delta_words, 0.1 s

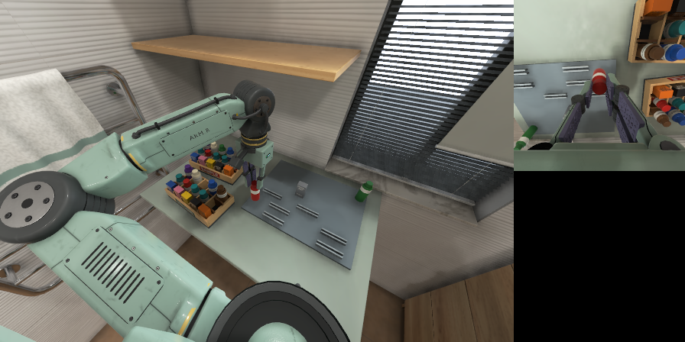R -5 385 358, 1 100 0, -81 0 59, 22. Base. Camera 547, 0 69 72, 100 0 0

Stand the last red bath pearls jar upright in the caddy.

R left 46 up 24 near 3 tipaway 0 close 6 B500500500
